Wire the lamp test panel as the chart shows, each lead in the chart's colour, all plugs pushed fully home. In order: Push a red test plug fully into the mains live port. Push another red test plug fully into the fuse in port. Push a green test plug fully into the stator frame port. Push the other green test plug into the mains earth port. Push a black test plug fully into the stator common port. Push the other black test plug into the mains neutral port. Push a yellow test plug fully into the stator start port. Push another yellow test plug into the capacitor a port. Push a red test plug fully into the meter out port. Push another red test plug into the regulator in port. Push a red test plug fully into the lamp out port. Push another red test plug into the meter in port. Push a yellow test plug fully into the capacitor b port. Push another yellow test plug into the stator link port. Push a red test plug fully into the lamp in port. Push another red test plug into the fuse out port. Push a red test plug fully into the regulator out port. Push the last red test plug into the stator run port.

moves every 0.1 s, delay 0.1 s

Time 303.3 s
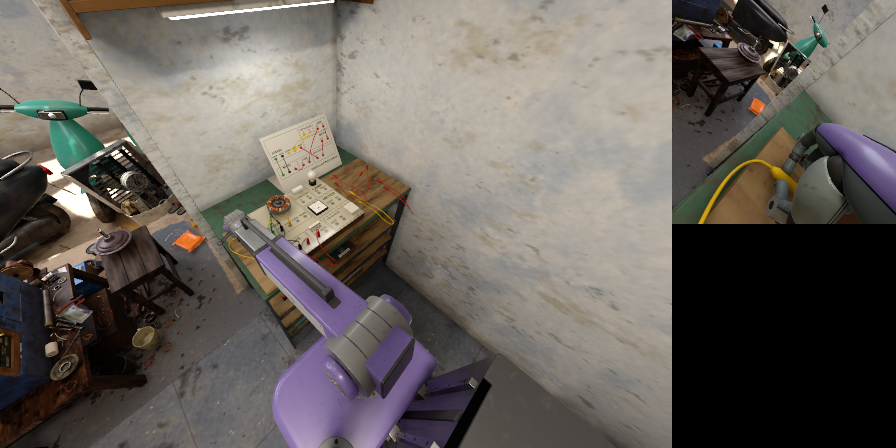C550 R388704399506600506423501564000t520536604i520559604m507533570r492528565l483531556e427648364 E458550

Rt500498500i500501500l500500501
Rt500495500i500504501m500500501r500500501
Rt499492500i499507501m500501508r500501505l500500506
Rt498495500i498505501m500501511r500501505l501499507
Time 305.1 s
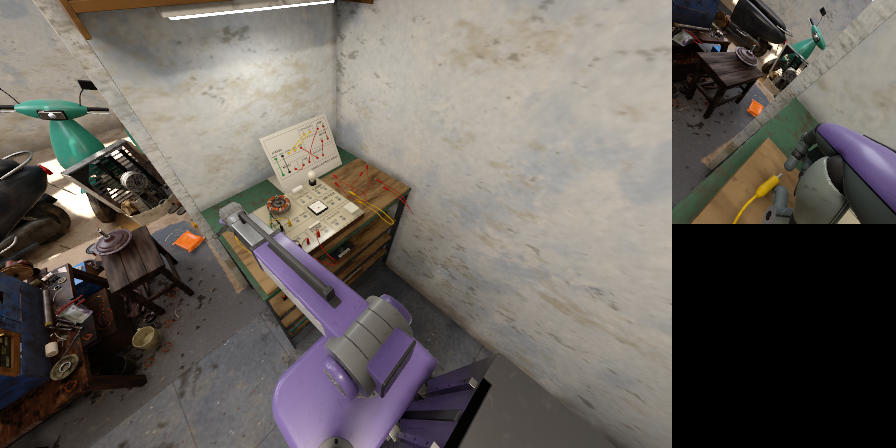C550 R388694399506600506423501564006t518530604i518566605m506536586r491532578l482532570e427640363 E458550

R501485500508487499500
R501488500512480498500
R501491500514477497500
R501497500516476497500
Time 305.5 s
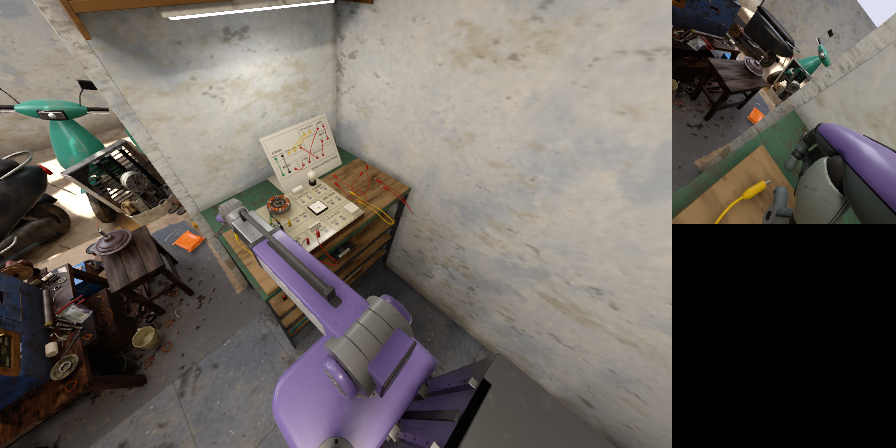C550 R388688399506598517414496551006t518530604i518566605m506536586r491532578l482532570e429636362 E458550

R501503500516476498500
R501506500517475498500
R501506501518475499500
R501507500518476499500
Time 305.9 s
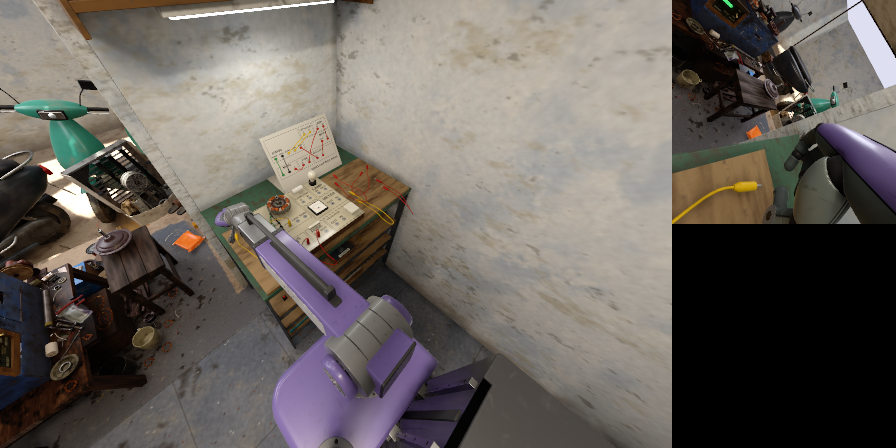C550 R388688400501593537403492522006t518530604i518566605m506536586r491532578l482532570e434639361 E458550

R502507500518477499500
R502507500517480499500
R501507500515483500500
R500508500510488500500
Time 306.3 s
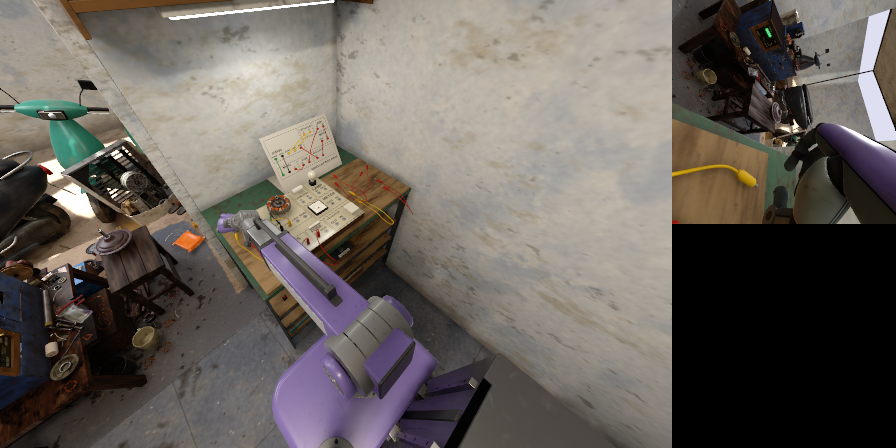C550 R387691401485579559402493484006t518530604i518566605m506536586r491532578l482532570e439645361 E458550

R501509500506493500500
hold
hold
hold
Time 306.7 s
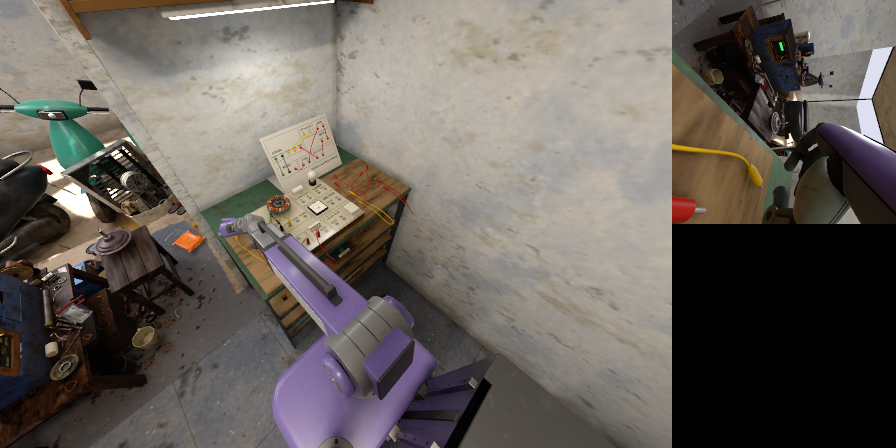C550 R387694401477573565404495472006t518530604i518566605m506536586r491532578l482532570e440650361 E458550

R501506500500499500500
R501513500
R501517500
R501517500
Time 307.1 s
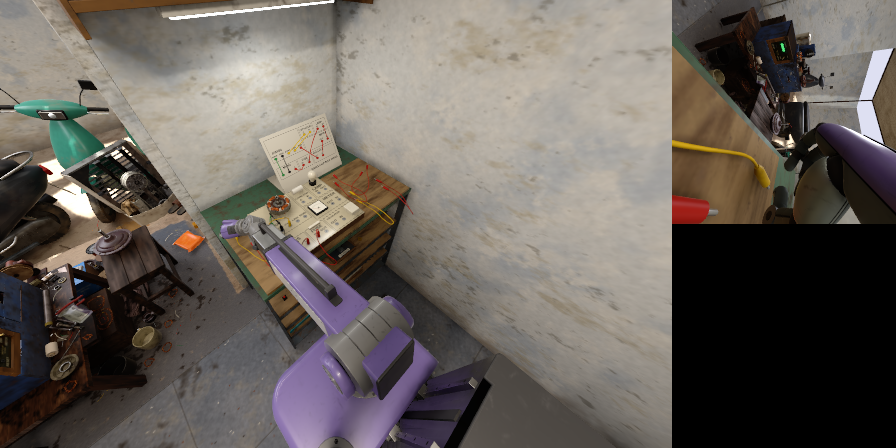C550 R387697401477573564404495471006t518530604i518566605m506536586r491532578l482532570e440652361 E458550

R501514499
R501511500
R500507500
R501506500
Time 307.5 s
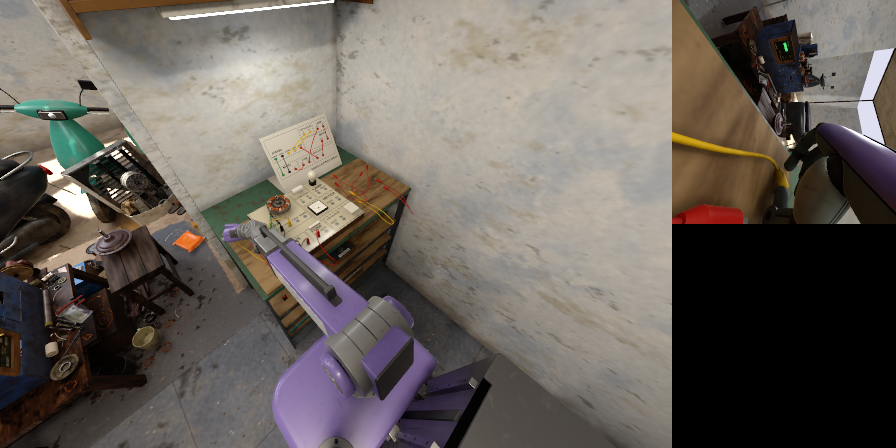C550 R387703401477573564404495471006t518530604i518566605m506536586r491532578l482532570e440657362 E458550

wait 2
Rt501501501i500498500
Rt501504501i500495499
Ri501495499
R500502500i501495499
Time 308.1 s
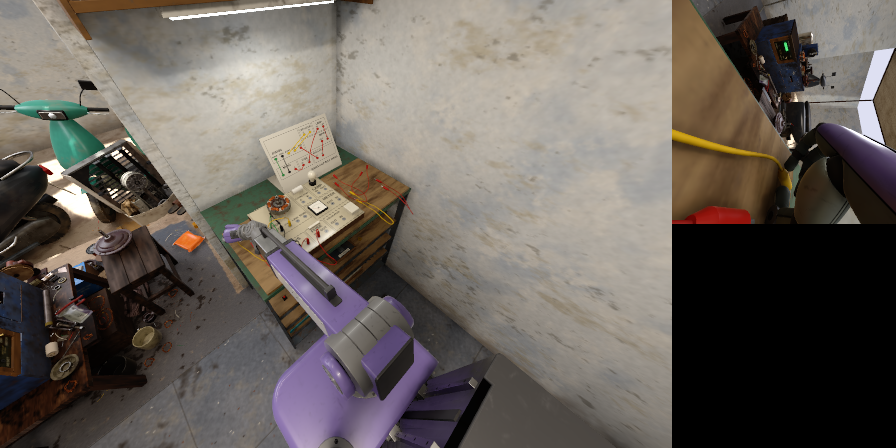C550 R387704401477573564404495472004t516532604i518565605m506536586r491532578l482532570e440658362 E458550

Rt502503500i501495499
Ri501495499
Ri501495499
Rt501502500i501495499
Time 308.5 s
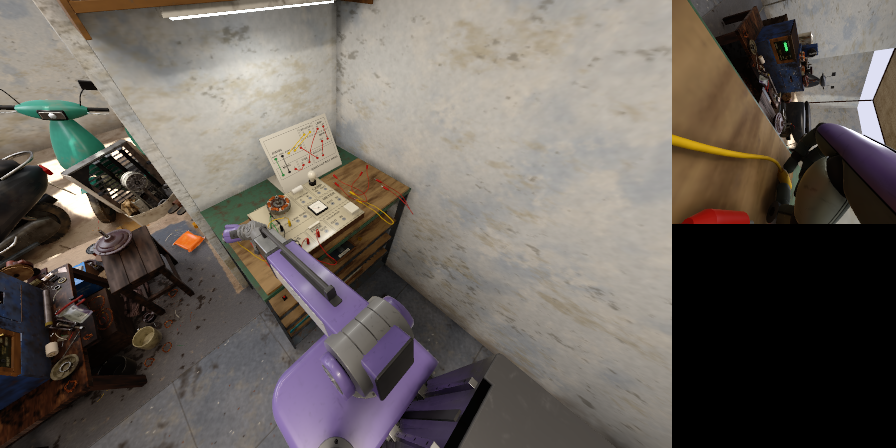C550 R386703401477573564404495472000t516534604i518563605m506536586r491532578l482532570e440658362 E458550

Rt501503500i501495499
hold
Rt501503500i501495498
Rt501502500
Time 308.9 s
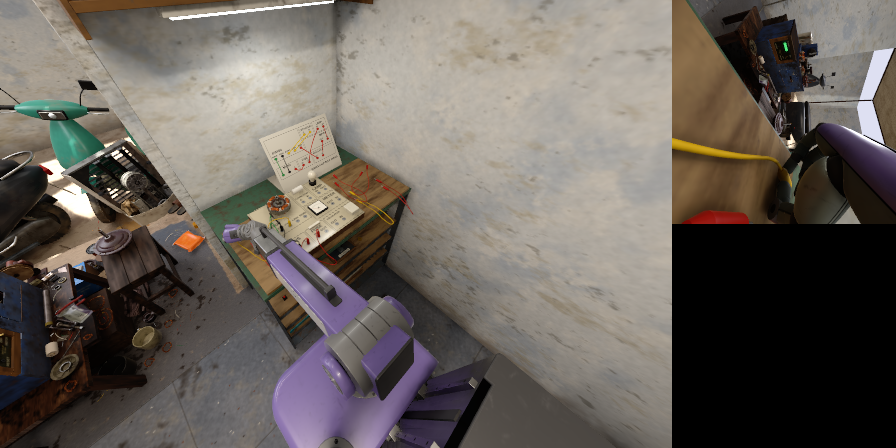C550 R386703401477573564404495472000t517536604i518562605m506536586r491532578l482532570e440658362 E458550

Rt501498500i500499499
Rt501503497i501494496m500499499r500499498l501500500
Rt502509494i502488493m500498496r500499496l501499497
Rt503514491i504484490l501499496
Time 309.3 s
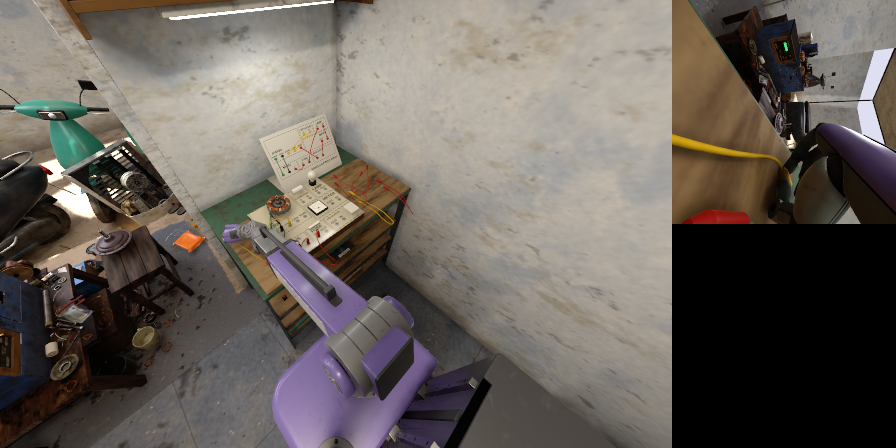C550 R386704401477573564404495472000t517537603i519561604m506536586r491532578l482532569e440658362 E458550

Rt502513493i503486492m500498496r500499496l502499496
Rt502514493i503486492m500498496r500499496l502500496
Rm500499496r500499496l501500496
Rm500499496r500499496l501499496
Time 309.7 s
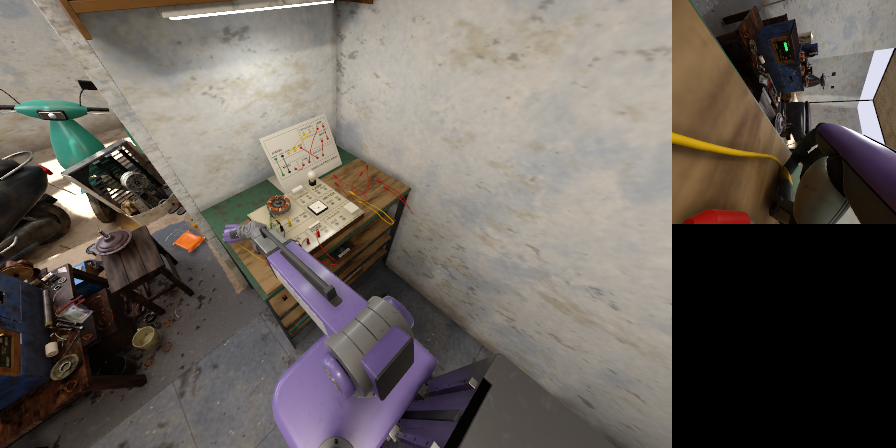C550 R387704401477573564404495472000t517539603i519559603m506533581r491530573l484531563e440658362 E458550

Rm500499496r500499496l500499496
Rt503513491m500499496r500499496l500500497
R501499500t503512492m500499496r500499496
R501494500i503487492m500499496r500500496l500501499
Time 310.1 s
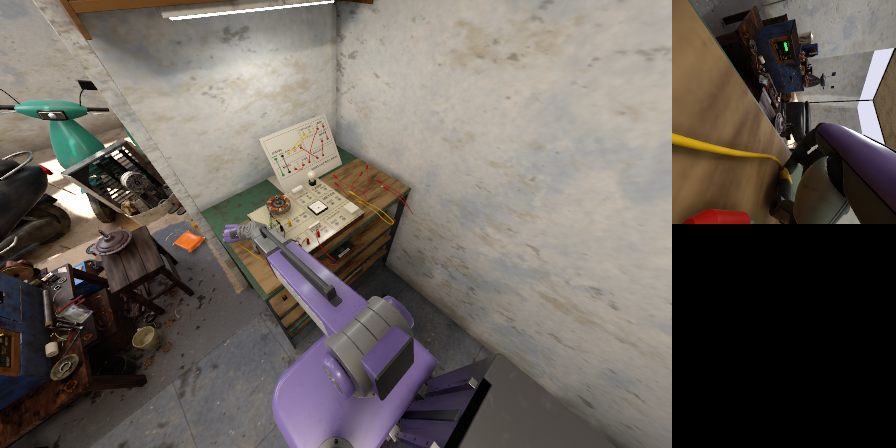C550 R387704401477573564404495472000t517539603i519559604m507532576r491529570l484530559e440658362 E458550

R503484502499501501500t502512493i503488493m500500496r500500496l500501499
R508471505497502502500t501508495i502492496r500500496l500501499
R515458510492504503500t500504497i501496498m500500497r500500496
R524449515485508505500m500500498
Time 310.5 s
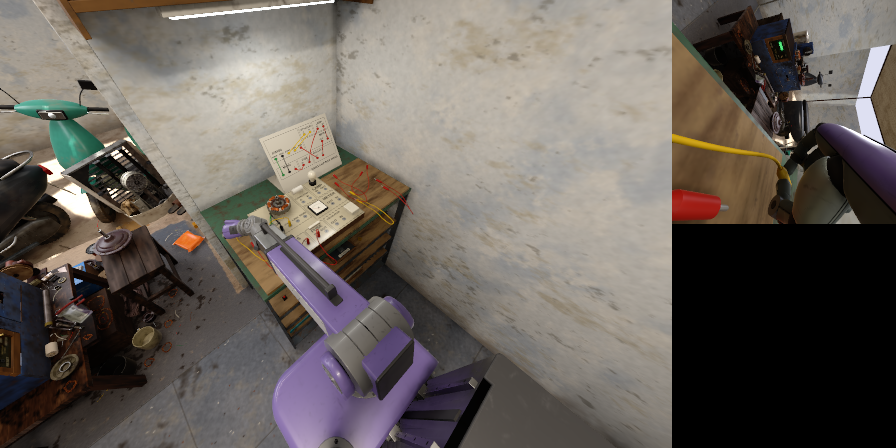C550 R388698402477574563404493473000t518538603i519559603m507532572r492529566l483531557e441653362 E458550

R531446520480511507500t500506496i500494497
R533448521477513509500t501507496i501493496
R534453522476514509500t501508495i502492495
R534459523476514508500t501510495i502491495
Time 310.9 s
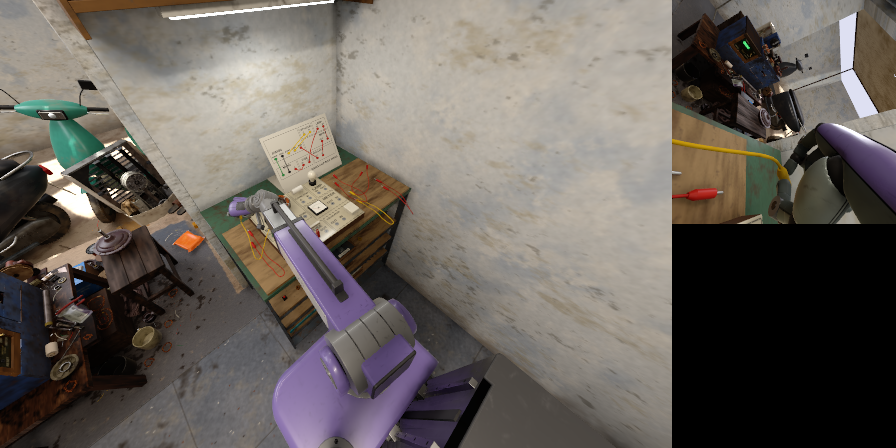C550 R400676409477587543403478492000t517538603i519559604m507532570r492529565l483531556e451635371 E458550

R535465524475514507500t501511493i502490494
R537471524475514507500
R538478525475514507500t502513493i502488494
R540484526476515507500
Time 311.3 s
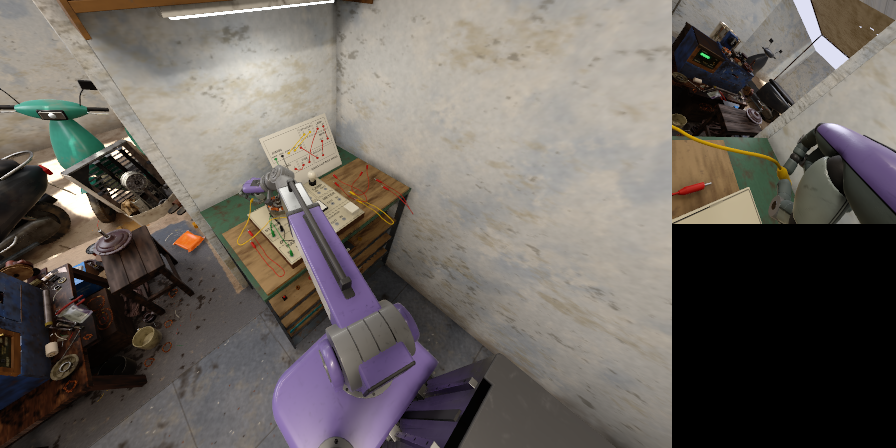C550 R412664417475595519406471517000t517538603i519559603m507532570r492529565l483531556e463623383 E458550

R541490527476515506500
R542496526475515506500
R543501527475514505500t501512493i502490494
R544505528475515505500t501508495i501494496
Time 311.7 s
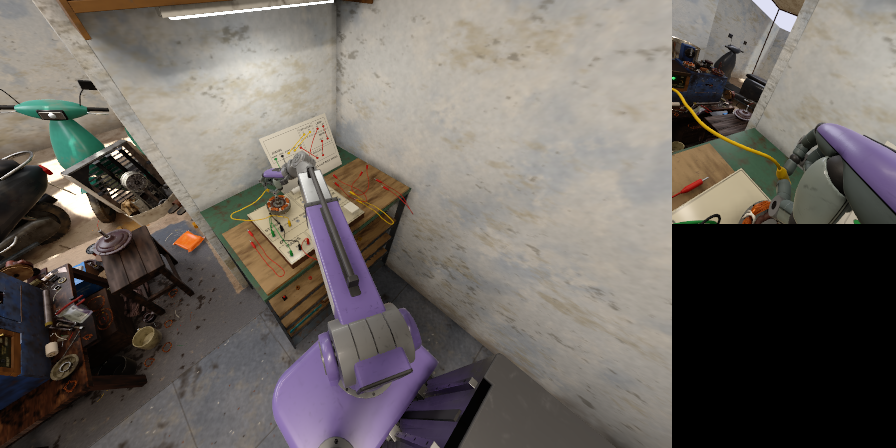C550 R430659427466593489416475549000t517538604i519558604m507532570r492529564l483531556e477620397 E458550

R545509528476515504500t501506496i501495497r500500498
R545513528476515504500
R546517529476515503500
R548524531476515503500
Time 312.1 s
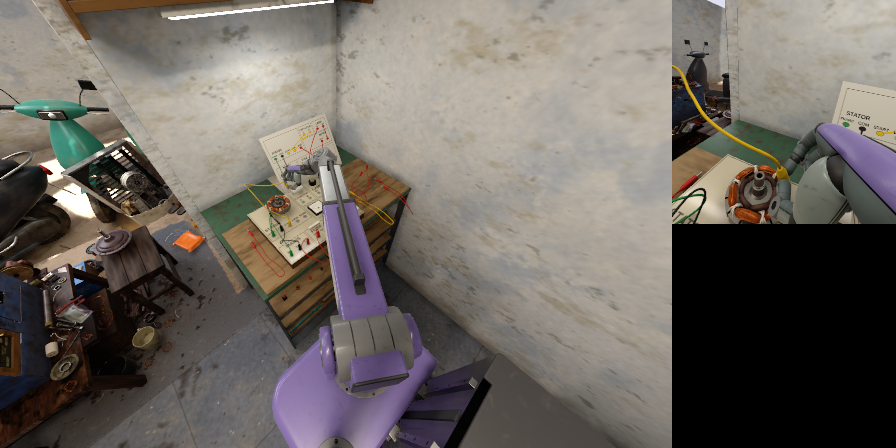C550 R447663438456583466430491571000t517538603i519559604m507532570r492529564l483531556e493624411 E458550

R546529529478514502500
R540532525482512501500
R528531517487508501500t501507496i501494496
R515527508493505500500t501509495i502492495
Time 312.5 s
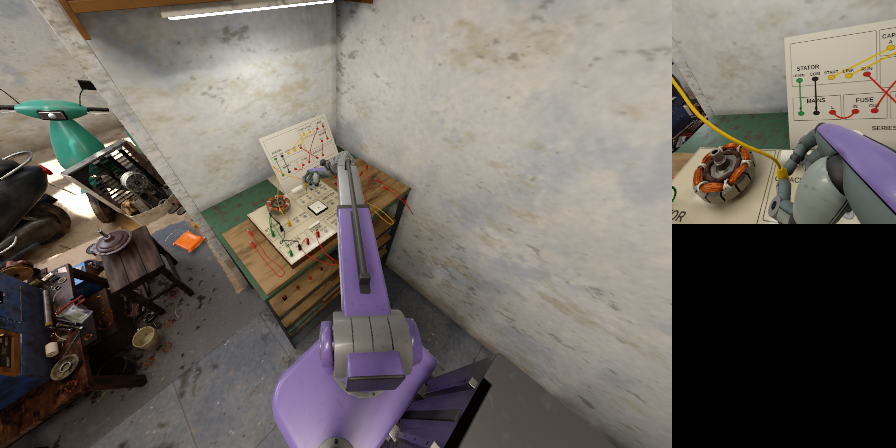C550 R464675449446569453444512582000t517538603i519559604m507532570r492529564l483531556e509635425 E458550

R505518502t501510494i502491495
R500508499t501508495i501493496
Rt501506497i500495498
R500499499
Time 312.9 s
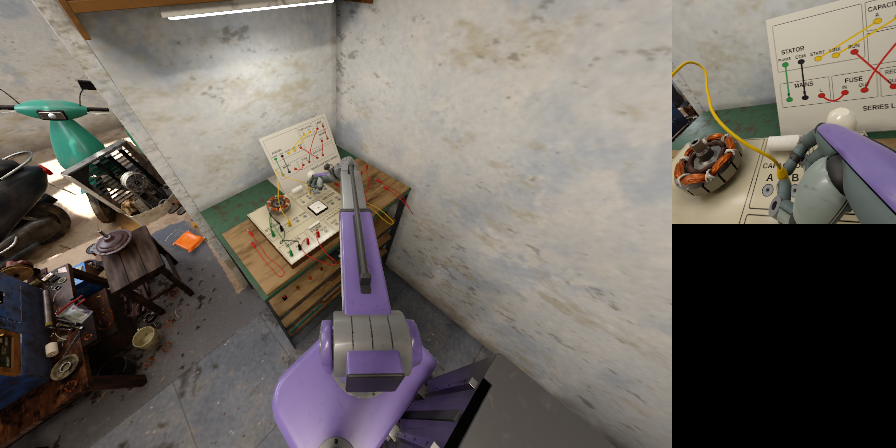C550 R466681451444567451446516583000t517538603i519559604m507532570r492529564l483531556e512642428 E458550

R500499499500500500500
hold
R499499499
R494501496501500500500
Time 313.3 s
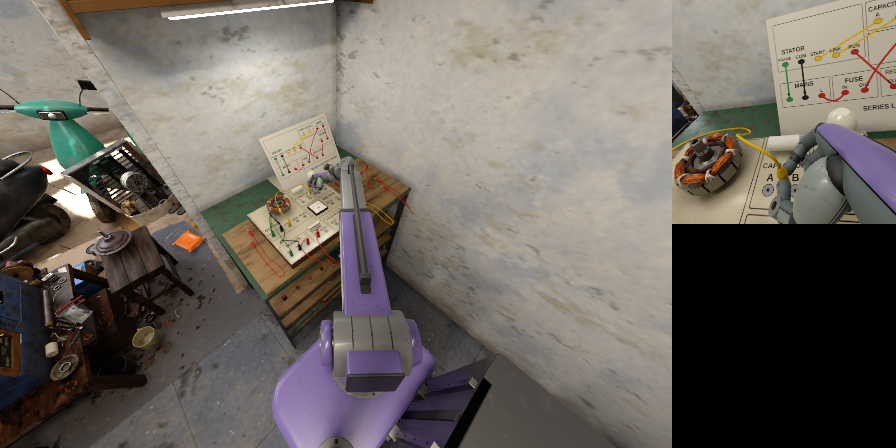C550 R466681450445567451446516583000t517538603i519559605m507532570r492529564l483531556e512642428 E458550

R487503493502500501500
R483505490
R482507490502500502500
R485508492
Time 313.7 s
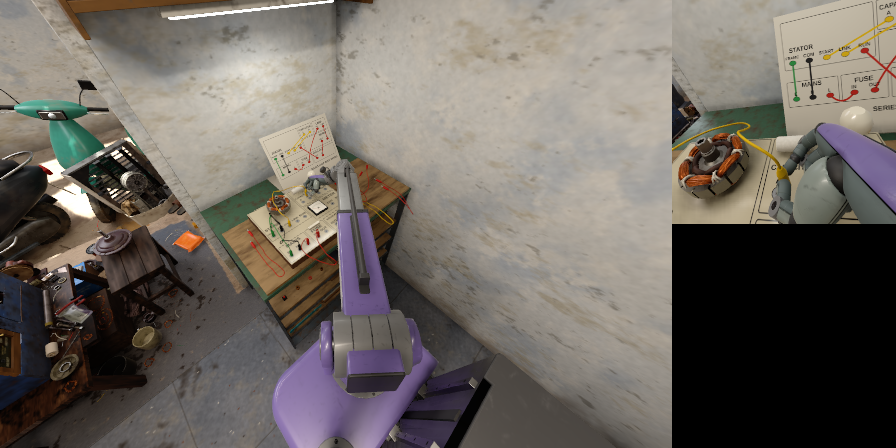C550 R461683448444568452446514583000t517538603i519559605m507532570r492529564l483531556e509644425 E458550

R490508494501500501500
R496507497501500500500
R499505498
R500504499
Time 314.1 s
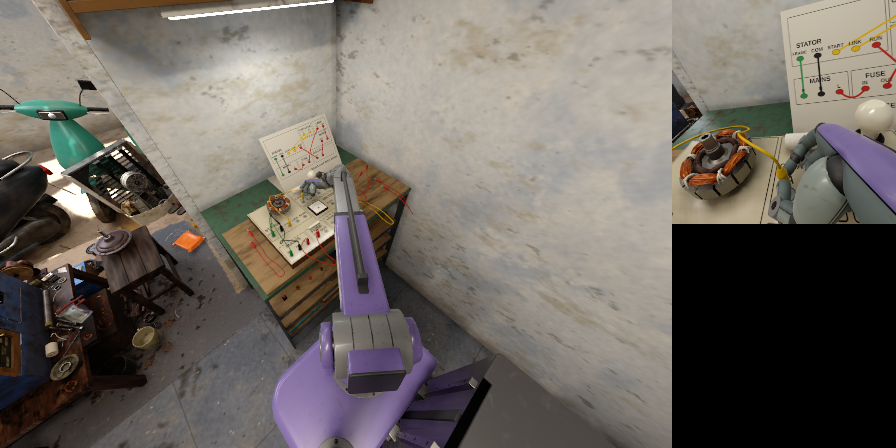C550 R457687446443568453446512583000t517538603i519559605m507532570r492529564l483531556e505647423 E458550

R500503499
hold
R500501500
R501501500
